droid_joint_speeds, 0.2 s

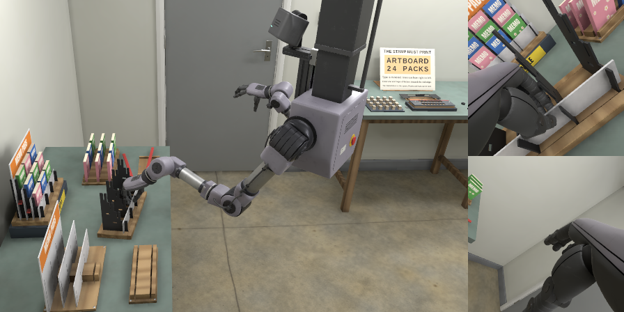R joints 9 26 132 11 -69 0, 537 -354 295, 55 -21 -80, 83 24 51, 96, tips 15 -12 123, 26 105 124, 5 106 125, -16 106 122, -40 102 103. L joints 25 2 79 -17 -64 26, 635 336 69, 11 6 -99, -90 -41 -12, 2, tips 15 -38 124, 21 -56 125, 5 -55 125, -11 -54 122, -29 -52 110. Torso joints 463. Base. Camera -495 1460 1189, 44 -75 -50, -84 -54 6

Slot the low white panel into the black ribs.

[0.00, 0.00, 0.00, 0.00, 0.00, 0.00, 0.00, 0.000, 0.000, 0.000, 0.000, 0.000, 0.000, 0.000, 0.000, 0.000, 0.000, 0.000, 0.000, 0.000, 0.000, 0.000, 0.00, 0.00, 0.01, 0.00, -0.01, 0.00, 0.91, 0.000, 0.018, 0.000, 0.000, -0.016, 0.000, 0.000, -0.021, 0.000, -0.003, -0.020, 0.000, -0.006, -0.018, 0.000, 0.000, 0.000, 0.000, 0.00]
